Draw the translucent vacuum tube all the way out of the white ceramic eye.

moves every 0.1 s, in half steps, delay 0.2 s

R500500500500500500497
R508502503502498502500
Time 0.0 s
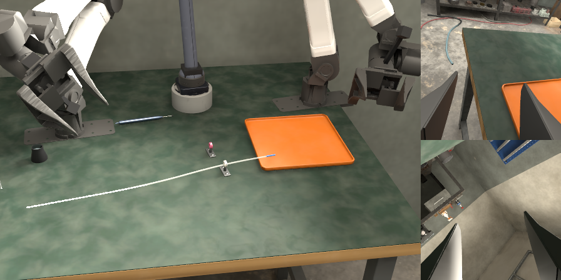C533 R447619455574515435565463566075 L593630493480529406402492518075

R521502507503494508492
R539506511506488517500
R555508513509482525491
R572514517508476535500
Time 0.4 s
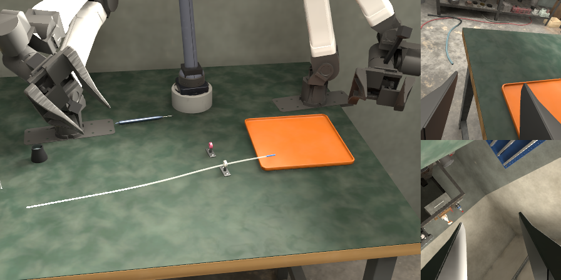C533 R452620456576523440564466568055 L593630493480529406402492518075

R588524523508468547490
R597532529505460555500
R599540531500454561491
R595546532494448564500
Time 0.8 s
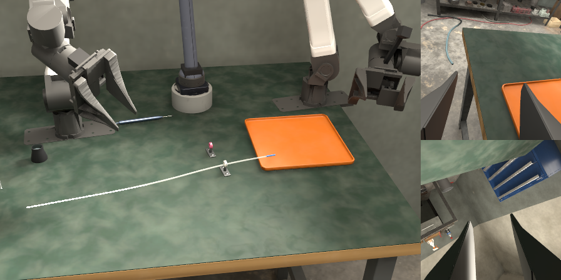C533 R467624459576546455559479578045 L593630493480529406402492518075

R591556532489444569500
R579556528481440568500
R565558527477438568500
R547556524474440563500
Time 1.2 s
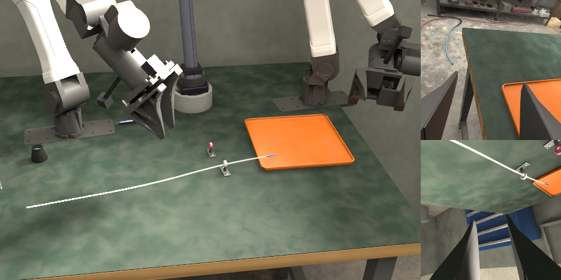C533 R486632464563573474531507595036 L593630493480529406402492518075

R532550520475446555500
R518542514476454545500
R511532509480464534500
R507524505485472522500
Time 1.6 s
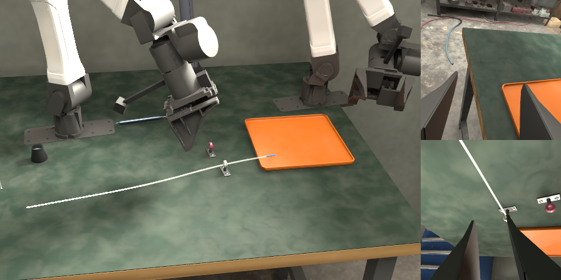C533 R494642468541589479489528595036 L593630493480529406402492518075

R506516501488480515500
R504510499493488509500
hold
hold
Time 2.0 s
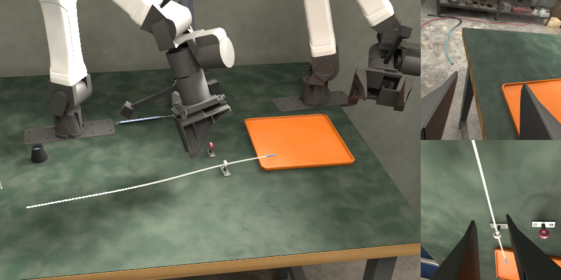C533 R495646468534591477472533590036 L593630493480529406402492518075

hold
R512508500498500502493
R524516499498502502487
R533528496
R533532494500504498497
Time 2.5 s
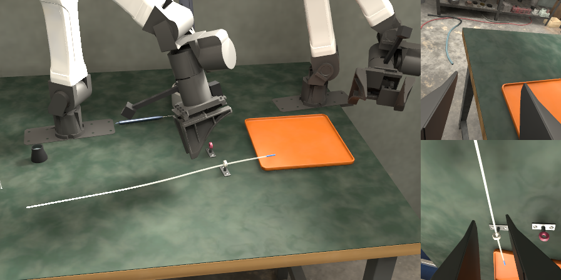C533 R496647468533591477471533590023 L593630493480529406402492518075

R527534493
R519530494500504500500
R513524496
R506516497
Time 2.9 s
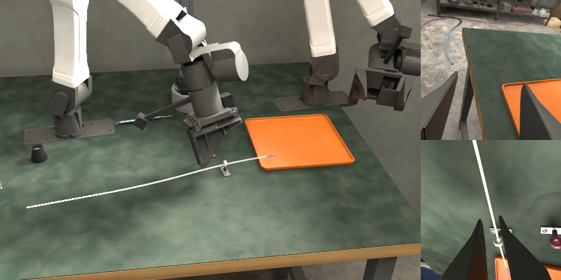C533 R501653467533591476473533590020 L593630493480529406402492518075

R504508499
R502504500500500500497
hold
R500504502500500500483
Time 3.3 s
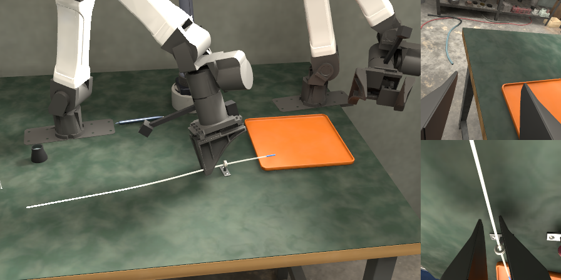C533 R503655467533591476474533591020 L593630493480529406402492518075

hold
hold
hold
hold
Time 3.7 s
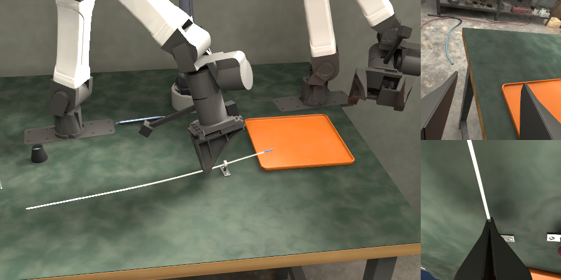C533 R502656467533591476474533591000 L593630493480529406402492518075

hold
hold
R492498499500504500500
R480496497500506500500
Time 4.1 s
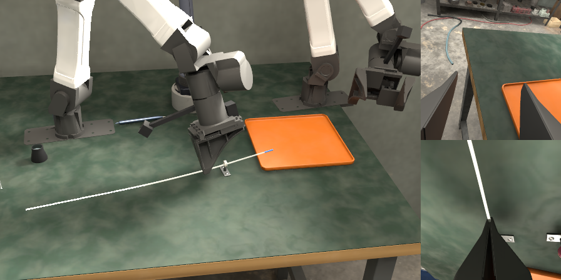C533 R502656467533591476474533591000 L593630493480529406402492518075

R463494493500506500500
R445494487500508500500
R426492482
R412492481502502500500
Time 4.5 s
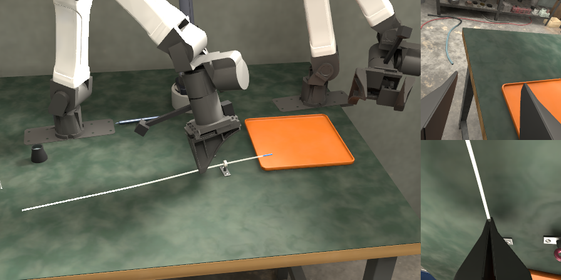C533 R497655466532592475477533592000 L593630493480529406402492518075

R402496477
R402500475504500501500
R408506478501500504500
R420508480501500508500
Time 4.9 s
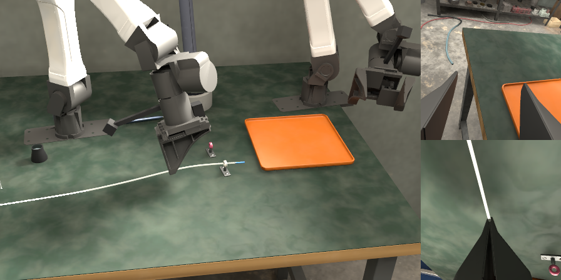C533 R480654461531592475479532592000 L593630493480529406402492518075

R432508483501498510500
R442506484501498510500
R459506489499500506500
R474508495499500504500
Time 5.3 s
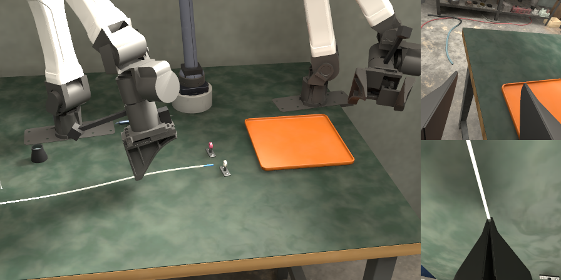C533 R465655457526594476477530592000 L593630493480529406402492518075

R486508498
R494504499
hold
hold
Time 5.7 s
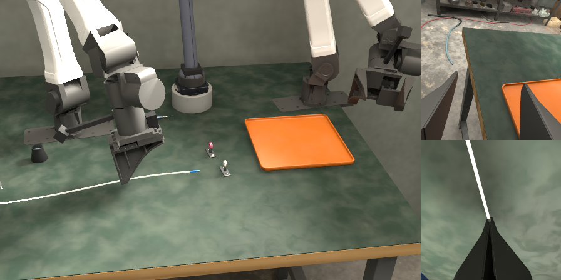C533 R460657456523594476476530592000 L593630493480529406402492518075

hold
hold
R500500500500500500515
hold
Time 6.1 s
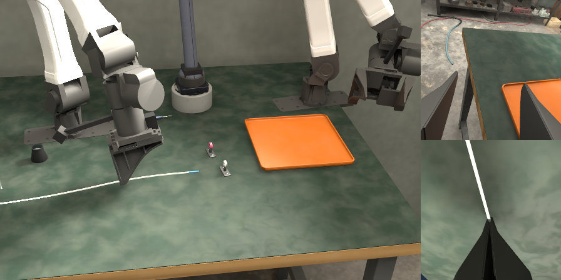C533 R460657456523594476476530592000 L593630493480529406402492518075

R500500498
hold
R500498500500500500515
R498484502
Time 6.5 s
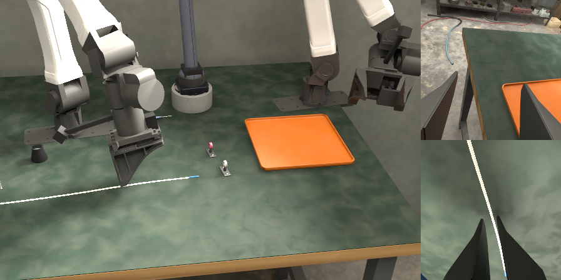C533 R460657456523594476476530592015 L593630493480529406402492518075

R496466503500500500512
R498438504498500498500
R496418503498502498509
R493412505
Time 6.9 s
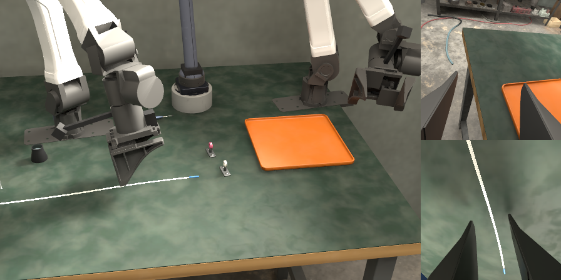C533 R460651457523594476475529592042 L593630493480529406402492518075

R491422509500500500504
R491442509
R493458505
R498476502
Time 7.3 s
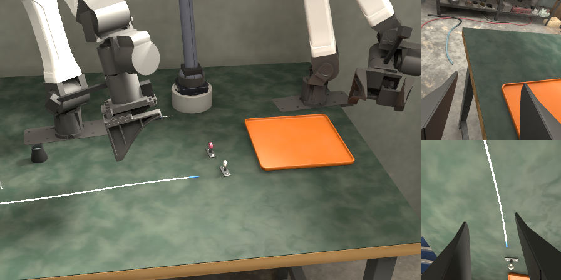C533 R459637458523594476476530592055 L593630493480529406402492518075

hold
R502494500
hold
hold
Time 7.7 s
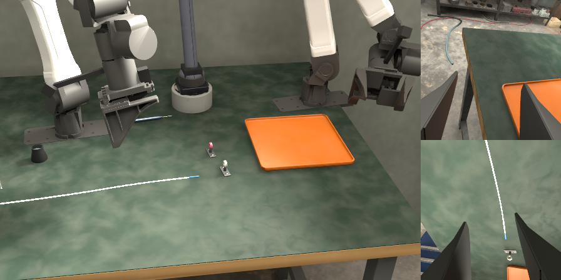C533 R458634458523594476476529592055 L593630493480529406402492518075

hold
hold
hold
hold
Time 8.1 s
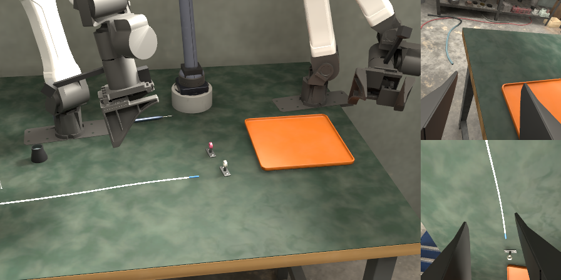C533 R458633458523594476476529592055 L593630493480529406402492518075

hold
hold
hold
hold
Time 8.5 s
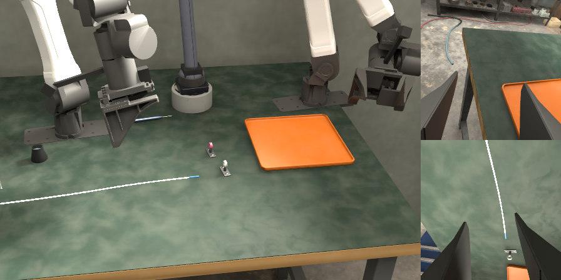C533 R458633458523594476476529592055 L593630493480529406402492518075

done
